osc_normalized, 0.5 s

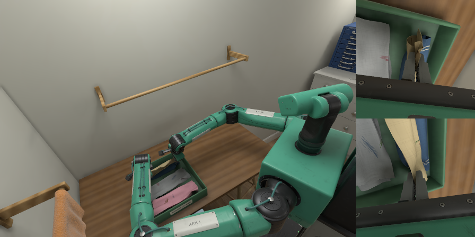R 637 170 874, 34 -8 -94, 91 -23 35, 3. L 685 365 874, 34 -9 -94, 91 -23 35, 4. Base. Camera 29 605 1730, 61 -52 -60, -71 -69 -13

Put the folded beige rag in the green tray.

[-0.163, 0.057, -0.065, 0.005, 0.021, 0.000, 1.00, -0.164, 0.054, -0.062, 0.015, 0.011, 0.000, 1.00, 0.000, 0.000, 0.000]
